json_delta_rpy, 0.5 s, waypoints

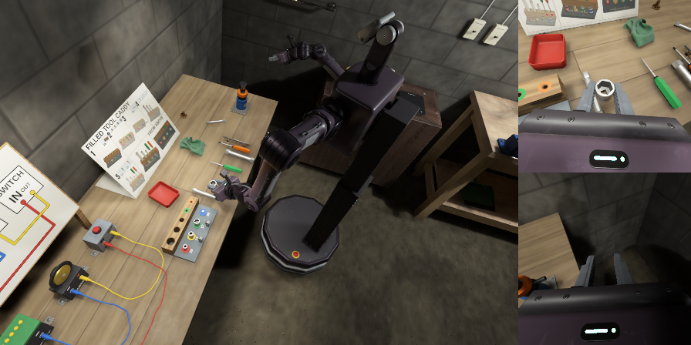R 643 -280 220, 83 3 -56, 3 -100 -1, 30. L 328 496 93, 81 -4 -59, -5 -100 1, 29. Base. Camera -160 976 1100, 31 -52 -79, -76 -64 13

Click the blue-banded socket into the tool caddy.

{"right": {"position": {"x": 0.0, "y": 0.3, "z": 0.1}}, "left": {"position": {"x": -33.2, "y": 92.0, "z": -27.3}, "rotation": {"roll": 0.3, "pitch": 0.1, "yaw": 4.3}, "grip": 0.00}}
